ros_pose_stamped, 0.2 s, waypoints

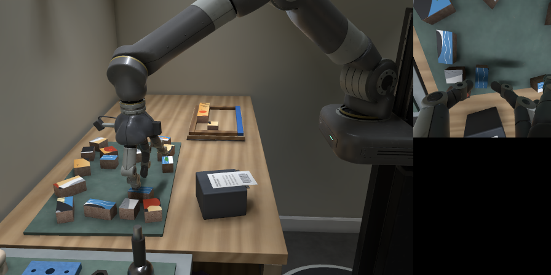R 672 204 83, -1 -5 -100, -14 -99 5, 37, tips 0 -31 176, 30 124 157, 0 29 178, -30 122 160. Base. Camera 457 1046 527, 5 -93 -37, -100 -5 0
pose: {position: {x: 0.6715, y: 0.2039, z: 0.0826}, orientation: {x: 0.997, y: -0.068, z: -0.005, w: 0.023}}
gripper: {position: 0.0367}
thumb: {thumb_x: 0.0000, thumb_y: -0.0310, thumb_z: 0.1757}
index: {index_x: 0.0303, index_y: 0.1241, index_z: 0.1573}
middle: {middle_x: 0.0000, middle_y: 0.0290, middle_z: 0.1779}
ring: {ring_x: -0.0303, ring_y: 0.1216, ring_z: 0.1597}
base: {forward: 0.0000, left: 0.0000, turn_left: 0.000}

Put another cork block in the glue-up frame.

pose: {position: {x: 0.6716, y: 0.2040, z: 0.0814}, orientation: {x: 0.997, y: -0.068, z: -0.005, w: 0.023}}
thumb: {thumb_x: 0.0000, thumb_y: -0.0309, thumb_z: 0.1757}
index: {index_x: 0.0303, index_y: 0.1245, index_z: 0.1579}
middle: {middle_x: 0.0000, middle_y: 0.0291, middle_z: 0.1778}
ring: {ring_x: -0.0303, ring_y: 0.1251, ring_z: 0.1563}
